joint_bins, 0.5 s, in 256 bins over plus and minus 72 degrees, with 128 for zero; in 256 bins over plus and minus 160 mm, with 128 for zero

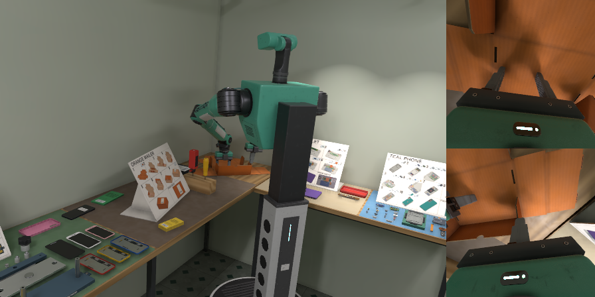R joints 80 35 -116 97 73 -56 76, 556 -169 88, 7 5 -100, -12 -99 -6, 0. L joints 72 2 -117 54 91 -57 49, 639 -5 15, 0 0 -100, -12 -99 0, 68. Torso joints 842. Base. Camera -1492 965 801, 88 -40 -26, -39 -92 7

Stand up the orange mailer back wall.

129 120 135 104 149 119 130 92 128 128 128 128 128 128 128 157 128 128 128 128
